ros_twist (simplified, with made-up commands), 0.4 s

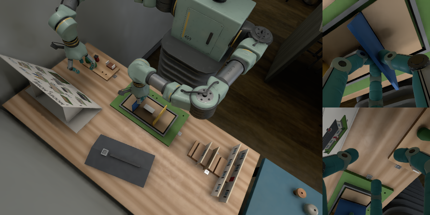R 454 -411 168, 0 1 -100, -100 1 0, 57, tips 0 -36 146, 31 18 146, -32 18 147. L 398 -103 92, 0 1 -100, -2 -100 -1, 0, tips 0 11 145, 4 -4 145, -6 -4 144. Base. Camera 732 151 859, -42 -16 -89, -55 82 11

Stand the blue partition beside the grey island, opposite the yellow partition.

right_twist: {linear: {x: 0.000, y: 0.000, z: 0.000}, angular: {x: 0.00, y: 0.00, z: 0.00}}
right_gripper: {position: 0.057}
right_thumb: {thumb_x: 0.000, thumb_y: 0.000, thumb_z: 0.000}
right_index: {index_x: 0.000, index_y: 0.000, index_z: 0.000}
right_middle: {middle_x: 0.000, middle_y: 0.000, middle_z: 0.000}
left_twist: {linear: {x: 0.001, y: -0.001, z: -0.029}, angular: {x: 0.00, y: 0.00, z: 0.00}}
left_gripper: {position: 0.037}
left_thumb: {thumb_x: 0.000, thumb_y: 0.000, thumb_z: 0.000}
left_index: {index_x: 0.000, index_y: 0.000, index_z: 0.000}
left_middle: {middle_x: 0.000, middle_y: 0.000, middle_z: 0.000}
cmd_vel: {linear: {x: 0.000, y: 0.000}, angular: {z: 0.000}}
